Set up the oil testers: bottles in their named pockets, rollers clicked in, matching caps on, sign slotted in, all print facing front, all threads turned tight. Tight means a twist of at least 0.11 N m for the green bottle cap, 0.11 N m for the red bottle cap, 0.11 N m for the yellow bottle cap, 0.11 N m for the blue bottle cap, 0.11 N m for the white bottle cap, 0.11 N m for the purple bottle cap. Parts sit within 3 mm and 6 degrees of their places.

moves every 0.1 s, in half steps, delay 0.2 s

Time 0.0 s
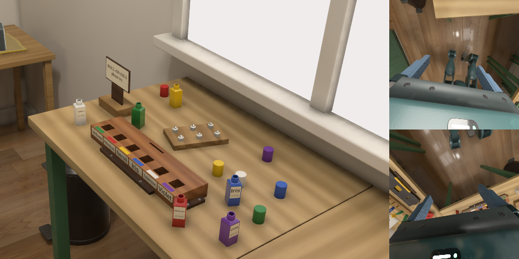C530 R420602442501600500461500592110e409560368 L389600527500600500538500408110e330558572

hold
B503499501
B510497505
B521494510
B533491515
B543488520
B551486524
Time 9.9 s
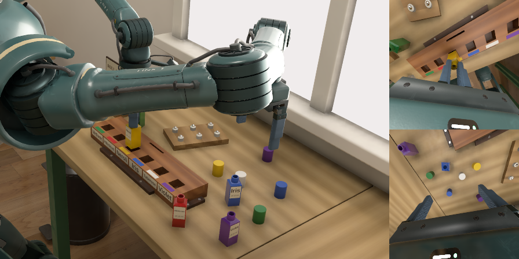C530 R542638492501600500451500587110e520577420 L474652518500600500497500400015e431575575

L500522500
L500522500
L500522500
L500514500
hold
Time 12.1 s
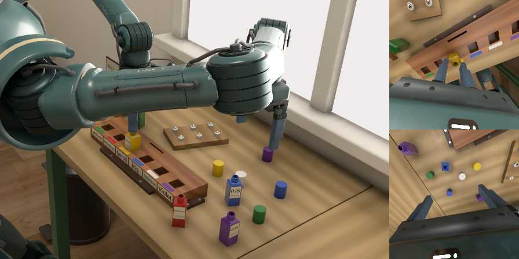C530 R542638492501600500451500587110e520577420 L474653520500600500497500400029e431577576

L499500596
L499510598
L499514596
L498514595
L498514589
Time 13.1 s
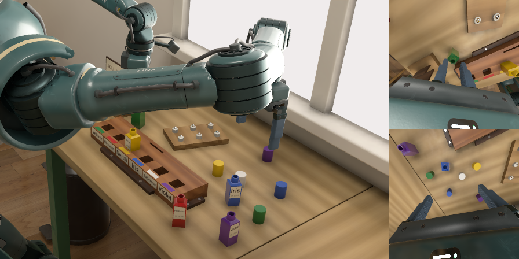C530 R542638492501600500451500587110e520577420 L473657560500600500497500400029e409581593

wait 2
L500510500e506498496
L500522500
L500528500
L500528500
L500518500
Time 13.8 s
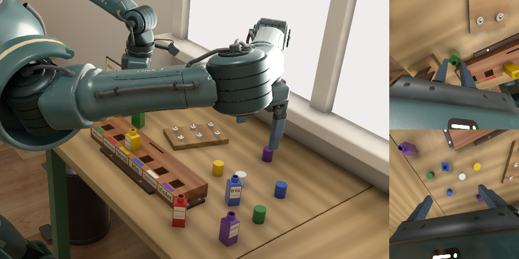C530 R542638492501600500451500587110e520577420 L473659561499600500497500400029e409581593

hold
hold
L500500500500500500471
hold
hold
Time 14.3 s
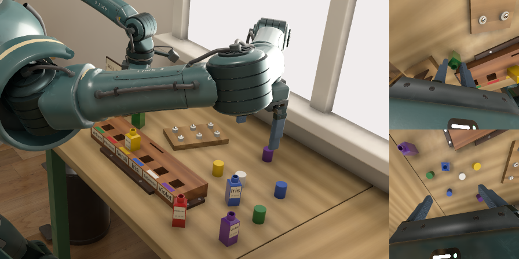C530 R542638492501600500451500587110e520577420 L473663561500600500497500400029e410583593

hold
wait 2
L499484497500498500500
L496464494500492500500
L488440484500472500500
L475430472500452500500
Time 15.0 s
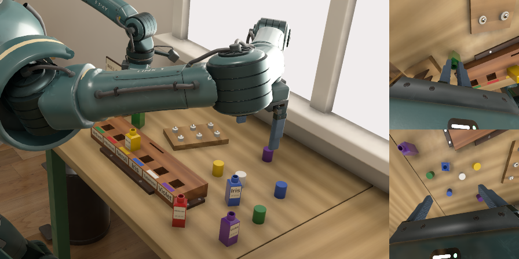C530 R542638492501600500451500587110e520577420 L473662560499600500498500400015e410583593

L467440461500438500500
L460462456500432500500e488460493
L460488456500428500500
L461502455500428500500
L460510456499428502500
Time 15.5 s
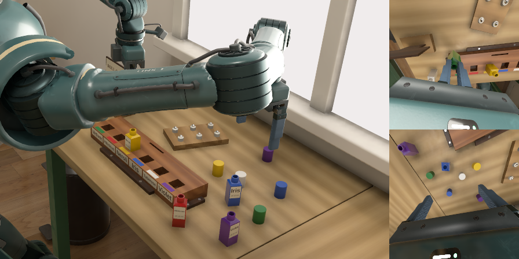C530 R542638492501600500451500587110e520577420 L467648553500600501539501408015e406574592

L463512460499434502500
L471510467500446500500
L480506476500460500500e506488492
L490508487498480499500
L497510497
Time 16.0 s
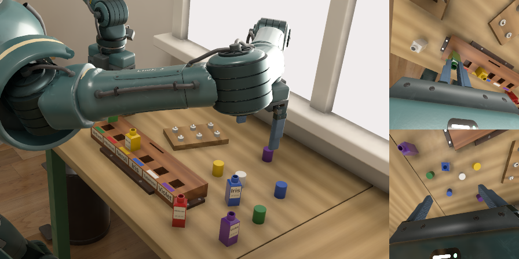C530 R542638492501600500451500587110e520577420 L457649542499600501583501445015e406570591

hold
L500502500500500500500
hold
L500500500
hold
hold
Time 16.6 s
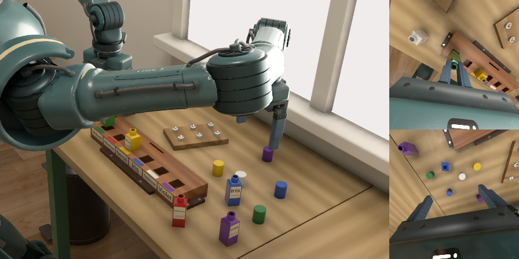C530 R542638492501600500451500587110e520577420 L456651541500600500588500453015e406570590

L500506500500498500500
L500512500500496500500
L500514500
L500514500
L500518500
L502522501
L500524500
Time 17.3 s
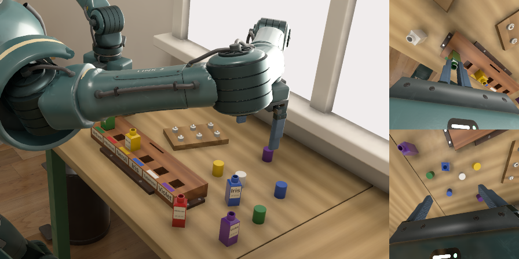C530 R542638492501600500451500587110e520577420 L456654541500600500589501454015e407571591

L500522500
L500512500501500498500
hold
hold
hold
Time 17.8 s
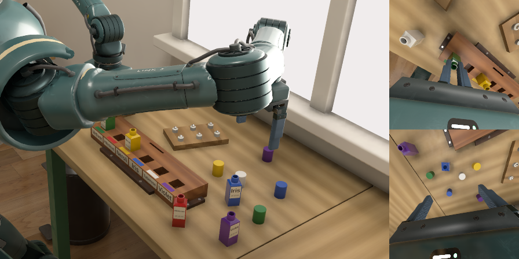C530 R542638492501600500451500587110e520577420 L456658541500600500589500454015e409573591

L500502500500500500514
L500500500
L500496500
L500492500
hold
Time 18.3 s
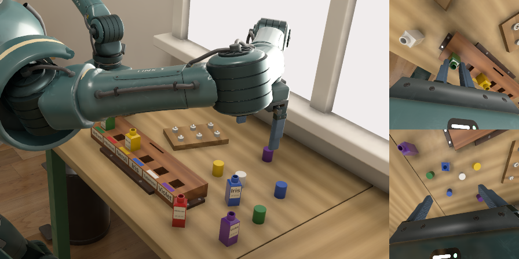C530 R542638492501600500451500587110e520577420 L456658541500600500589500454028e409574591

hold
hold
L496480505500494500500
L486462511500482500517
L461462535500450500500e433472519
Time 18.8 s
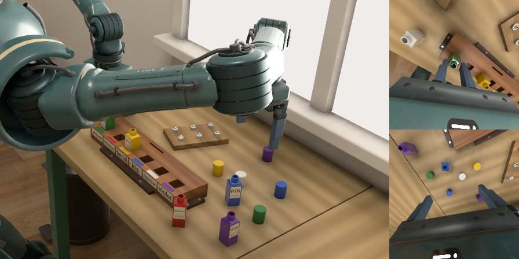C530 R542638492501600500451500587110e520577420 L456657541500600500589500454029e409573591

L432478560500416500500e401482526
L418500573500396500500e383498532
L419518569500398500500e388516527
L437528553499420502500e416522518
L459526534499448502500e442532514
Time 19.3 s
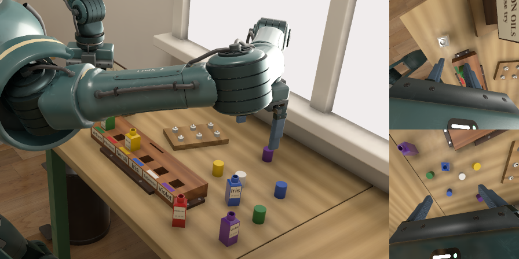C530 R542638492501600500451500587110e520577420 L442652553500600500599500515046e390569596

L479516517502474501500
hold
hold
L502500501500500500500
hold
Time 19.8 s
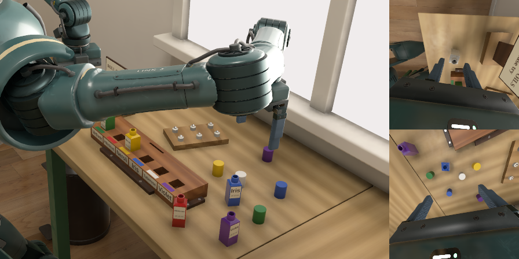C530 R542638492501600500451500587110e520577420 L434656560500600500589500546046e376575599

hold
hold
L500514500
L499532502e506524507
L499548502497500501500e509542508
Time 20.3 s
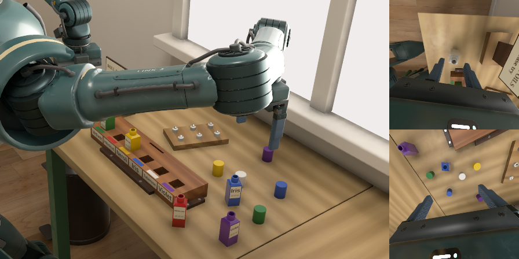C530 R542638492501600500451500587110e520577420 L434656560500600500589500546046e376575599

L500556500
L500552500500500500500
L502540501
L502522501
hold
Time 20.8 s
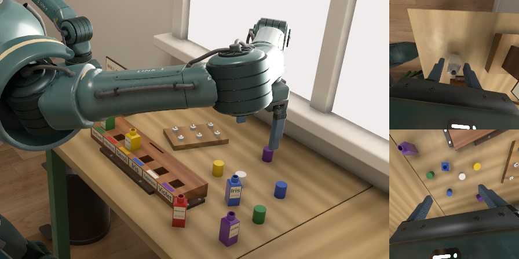C530 R542638492501600500451500587110e520577420 L434668560499600500589501546046e379582601

hold
L498500499500500500460
L500500500500500500460
L500500500500500500460
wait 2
L500500500500500500460
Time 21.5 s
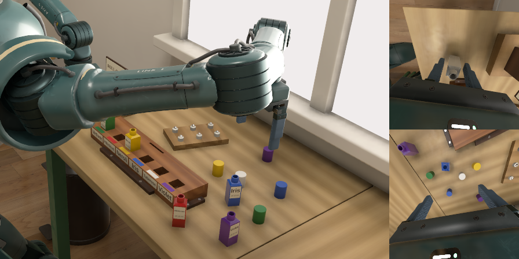C530 R542638492501600500451500587110e520577420 L434670560499600500589501546046e380584601

L500500500500500500467
hold
hold
hold
L503480497500502500500
L508456491500506500500
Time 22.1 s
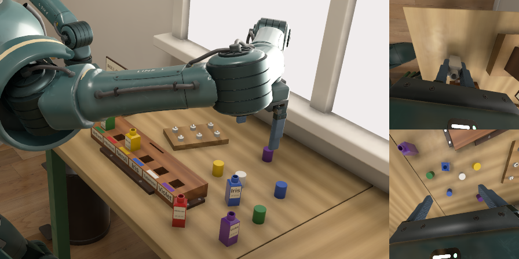C530 R542638492501600500451500587110e520577420 L434670560499600500589501546025e380584601

L522432475500516500500
L536420459500524500500
L546412450500530500500e552448481
L550416446500534500500e558446477
L557440435498540499500e576458470
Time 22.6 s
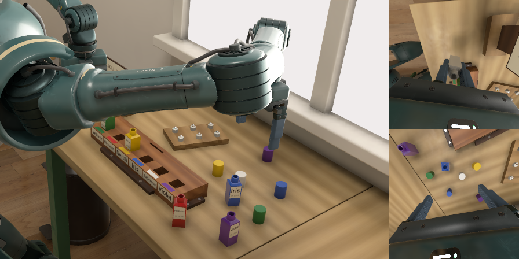C530 R542638492501600500451500587110e520577420 L440656554500600500594500535025e383578599

L565466426498546499500
L573486418500550500500
L576496417500550500500
L576500416498552499500
L576500416498552499500e595508439
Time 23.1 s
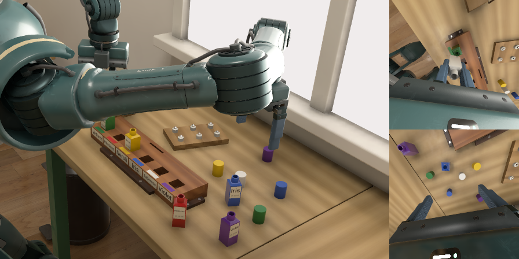C530 R542638492501600500451500587110e520577420 L456644536499600500600501496025e405569591

L576500416499552497500e589508432
L576502417499552497500e581514429
L575510419499550497500
L572524420501548498500
L567542427501546498500
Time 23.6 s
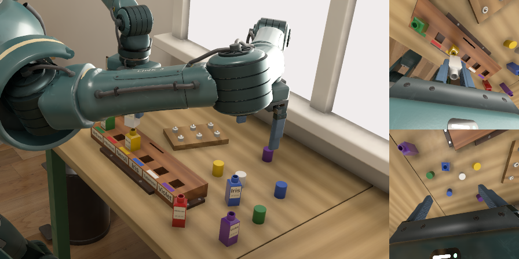C530 R542638492501600500451500587110e520577420 L476645514499600499587500451025e430571574

L561556435501540498500
L548552451501530498500
L535542465500522500500
L520526485498512499500
L506516496
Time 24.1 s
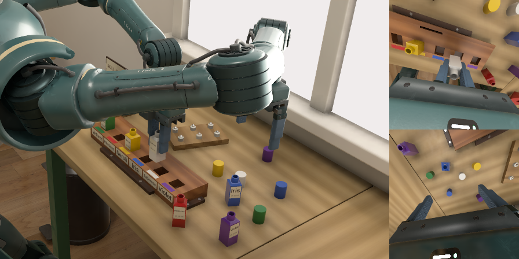C530 R542638492501600500451500587110e520577420 L491656497499600500565501424025e446582555

L501506503501500498500
L499504502
hold
hold
hold
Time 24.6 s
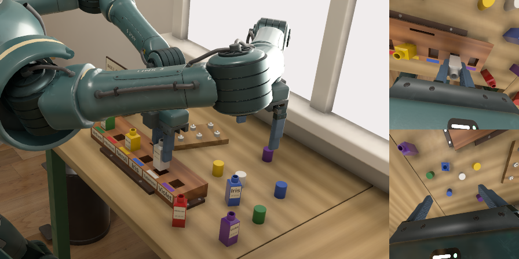C530 R542638492501600500451500587110e520577420 L492659495500600500562500422025e447585552

L501506503
L501512503
L502516501502500501500
L500516500
L500518500
L500520500
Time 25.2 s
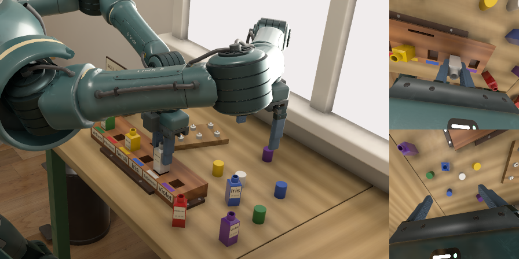C530 R542638492501600500451500587110e520577420 L493661496499600501562501422025e448586552

L500524500
L500524500
L500516500
hold
hold
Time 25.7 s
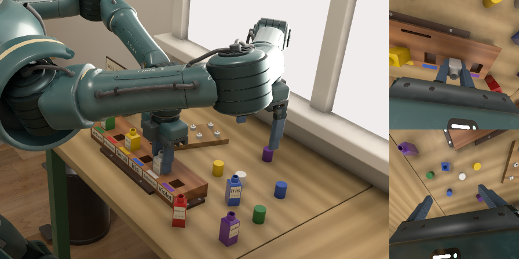C530 R542638492501600500451500587110e520577420 L492666496499600501562501422025e448589551

L500506500501500498515
hold
hold
L500500500
hold
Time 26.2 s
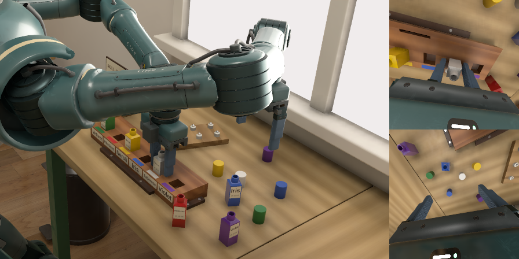C530 R542638492501600500451500587110e520577420 L493667496500600501562500422040e448589552

hold
R500500500500500500460 L500480500
R498502499500502500460 L499456502
R491516492500508500460 L499430513499498502500
R481536479500516500460 L496422529
R468560464500528500460 L493438560500496500500e470460548
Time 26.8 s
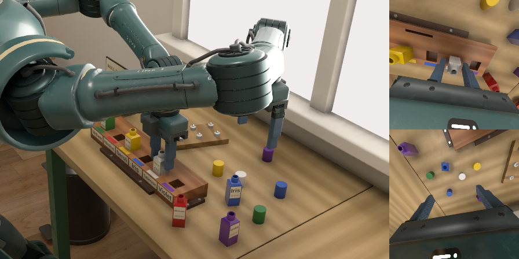C530 R541638492501600500452500588096e520577420 L492662496500600501562500422040e448587552

R458574456500536500464 L487466588500494500500e460472566
R463568464500532500500 L484484606500494500500e453482573
R476552476500520500500 L485488609500494500500
R490528489500510500500 L486486607500494500500
L484486606502494501500
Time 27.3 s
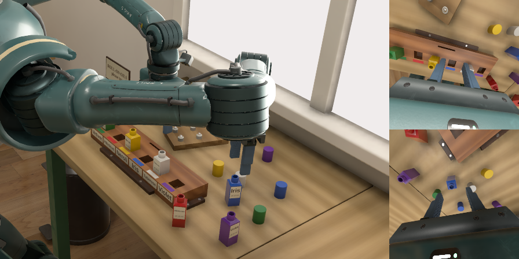C530 R533654484501600500475500597051e519582411 L490650516500600501566500425040e439579565

L483486608502494501500
R500500500 L485486609500494500500
Re499490502 L487486605500494500500
L486486607502492501500
L486486607502492501500
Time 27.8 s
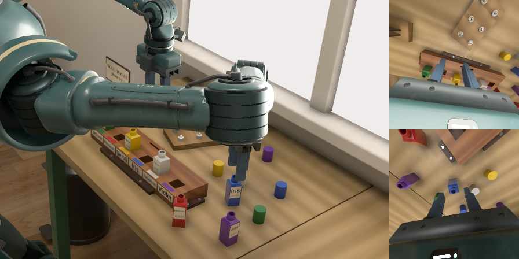C530 R532656483501600500478500597046e519584410 L486646544500600500570500428040e425578582

L485486609500494500500
L484486606500494500500e454496526
L486486607500494500500
L486486607500494500500
L486488607500494500500
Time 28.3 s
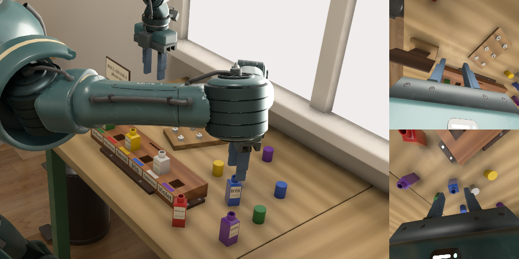C530 R532656483501600500478500597046e519582410 L482643572500600501574500433040e411578591

L484488606502492501500
L486486601502494501500
L488488582502496501500
L492492558500496500500
L496498529
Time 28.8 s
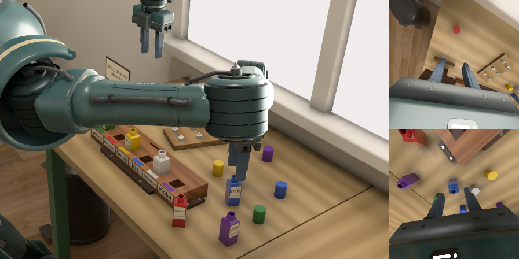C530 R532656483501600500478500597046e519582410 L478639599500600501578501437040e403580595

L498500510
L500500500
hold
R500502500
R501514498
R502528496
